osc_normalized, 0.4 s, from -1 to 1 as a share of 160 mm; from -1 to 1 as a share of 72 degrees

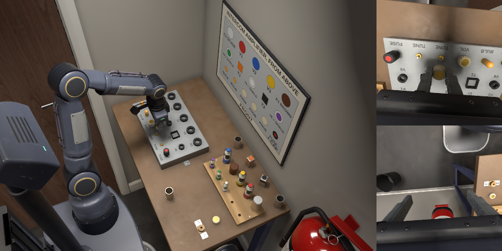R 329 -300 222, 0 0 -100, -3 100 0, 110. L 385 361 106, 0 0 -100, -2 100 0, 26. Camera 166 -464 1224, 23 56 -80, 92 -39 0

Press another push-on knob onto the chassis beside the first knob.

[0.000, 0.000, 0.000, 0.000, 0.000, 0.000, -1.00, -0.065, 0.017, -0.070, 0.000, 0.000, 0.000, 0.99]
